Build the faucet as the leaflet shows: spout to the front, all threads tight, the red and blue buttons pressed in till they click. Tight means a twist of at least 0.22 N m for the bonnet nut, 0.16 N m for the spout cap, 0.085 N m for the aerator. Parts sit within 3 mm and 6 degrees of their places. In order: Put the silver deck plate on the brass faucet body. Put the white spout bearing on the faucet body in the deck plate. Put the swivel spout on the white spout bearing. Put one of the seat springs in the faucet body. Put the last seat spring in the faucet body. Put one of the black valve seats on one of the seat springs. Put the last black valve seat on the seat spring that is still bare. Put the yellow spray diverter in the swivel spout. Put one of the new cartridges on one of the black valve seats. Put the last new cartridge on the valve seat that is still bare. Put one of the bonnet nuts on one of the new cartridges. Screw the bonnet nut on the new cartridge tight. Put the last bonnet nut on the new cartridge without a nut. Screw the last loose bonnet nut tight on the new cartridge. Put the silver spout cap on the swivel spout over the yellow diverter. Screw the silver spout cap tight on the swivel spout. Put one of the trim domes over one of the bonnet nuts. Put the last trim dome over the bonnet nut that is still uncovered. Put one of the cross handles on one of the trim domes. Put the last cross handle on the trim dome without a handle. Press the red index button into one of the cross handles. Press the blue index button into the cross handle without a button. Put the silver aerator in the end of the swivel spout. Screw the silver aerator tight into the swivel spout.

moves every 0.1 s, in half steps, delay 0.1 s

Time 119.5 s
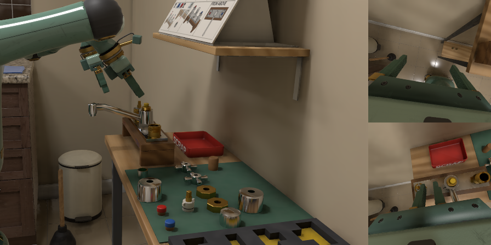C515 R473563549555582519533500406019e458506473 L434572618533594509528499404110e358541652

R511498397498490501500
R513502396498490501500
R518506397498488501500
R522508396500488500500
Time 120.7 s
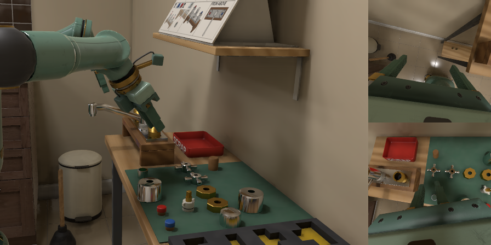C515 R490570483546582534559500419026e436521401 L434572617533594509528499404110e358541652

R540528409498488501500
R540528409500488500500
R540528409500488500500
R541530411500490500500
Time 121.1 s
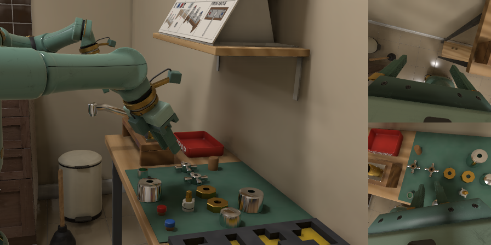C515 R499577463543582538566500425026e425526393 L434572618533594509528499404110e358541652

R538530416499492498500
R532528424499492498500
R524520441
R515512460500498500500
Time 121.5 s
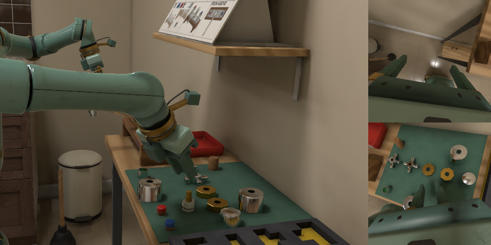C515 R507583445540582541571500429026e421528390 L434572617533594509528499404110e358541652

R508506479
R504502491
hold
R500500500
